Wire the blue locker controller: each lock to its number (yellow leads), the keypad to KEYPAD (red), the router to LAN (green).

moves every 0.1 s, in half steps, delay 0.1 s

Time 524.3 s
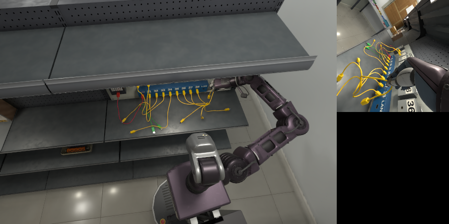C561 R558676385475591532403474499000t513533606i518541605m503541606r489538602l477540592e626654318

R484478495503512514500
R491488496502506508500
R496494497
hold
hold
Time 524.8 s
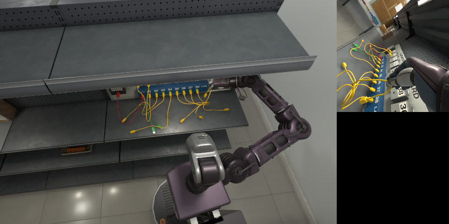C561 R556672384470588536406466506000t513533606i518541605m503541606r489538602l477540592e627655316

hold
hold
hold
hold
hold
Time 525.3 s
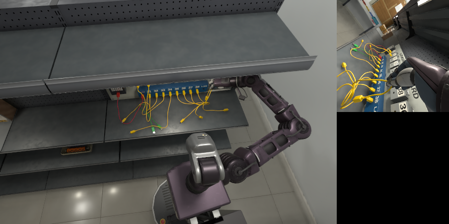C561 R556672384470588536406466506000t513533606i518541605m503541606r489538602l477540592e627655317

hold
hold
hold
hold
hold
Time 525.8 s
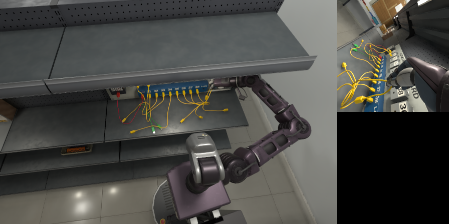C561 R556672384470588536406466506000t513533606i518541605m503541606r489538602l477540592e627655317

hold
R504502500
R513504500501498497500
R524506503500494496500
R534510505501490493500
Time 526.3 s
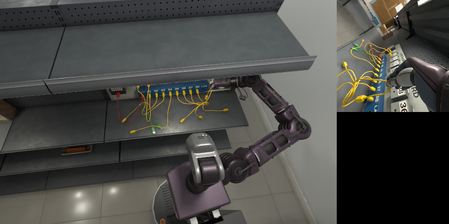C561 R557672385471589536406467505000t513533606i518541605m503541606r489538602l477540592e627655316

R542514507501488493500
R547518507502486490500
R547524507501486488500
R543530509499484485500e495494507
R536536508499482480500e490488516
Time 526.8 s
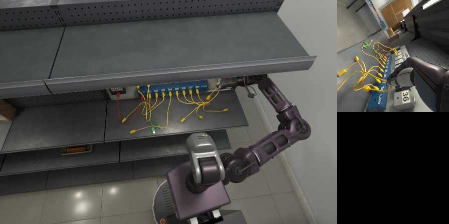C561 R568676387473590534404473495000t513533606i518541605m503541606r489538602l477540592e627656316

R527540509500480475500e488488520
R520546508500480470500e484490526
R514550509500478466500e480486531
R508548507500480469500
R505544506500482473500
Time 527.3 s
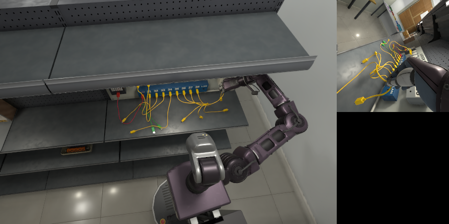C561 R576689389490595530403497476000t513533606i518541605m503541606r489538602l477540592e623652323

R504534503501486479500
R501524502501490484500
R499512498
R497504499
hold
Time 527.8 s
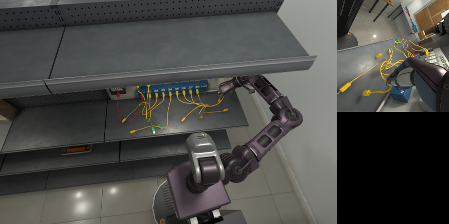C561 R578696390500596529406510467000t513533606i518541605m503541606r489538602l477540592e621652326

hold
hold
hold
R498500496
hold
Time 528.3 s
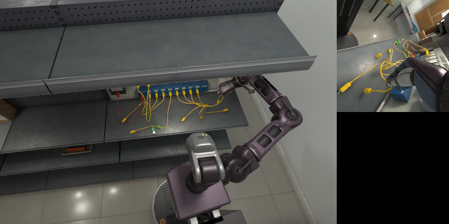C561 R578696390500596529406510467000t513533606i518541605m503541606r489538602l477540592e620652326

hold
hold
hold
hold
hold
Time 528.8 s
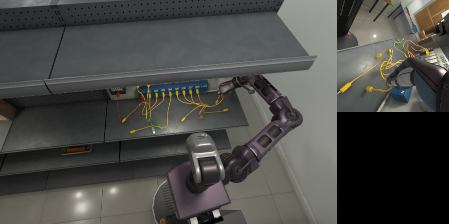C561 R578696390500596529406510468000t513533606i518541605m503541606r489538602l477540592e621652326

hold
hold
hold
hold
hold
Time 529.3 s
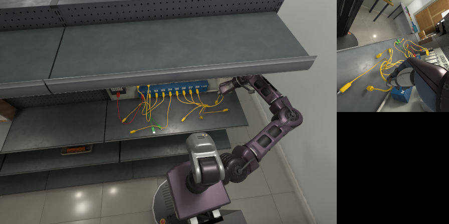C561 R578696390500596529406510468000t513533606i518541605m503541606r489538602l477540592e621652326

R495504503501498497500
R492510506503494492500
R488518511502492487500
R486526512503490485500
R488534506502490483500
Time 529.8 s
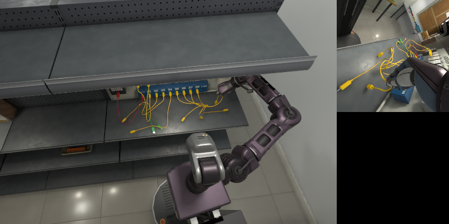C561 R577698392504595530408515465000t513533606i518541605m503541606r489538602l477540592e619651328

R495540496501490481500
R505542479499492485500
R512542467496496488500
R519542459494500492500
R520540456493500495500
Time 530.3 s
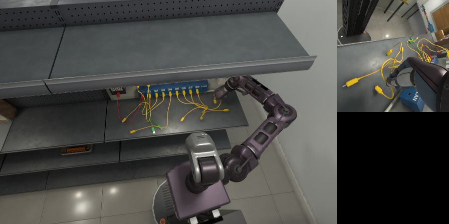C561 R577708390514594531413527458000t513533606i518541605m503541606r489538602l477540592e618653330

R521540458493500495500
R518540461493500495500
R514540466493502495500
R513542468491504496500e509506486
R512542471489506497500
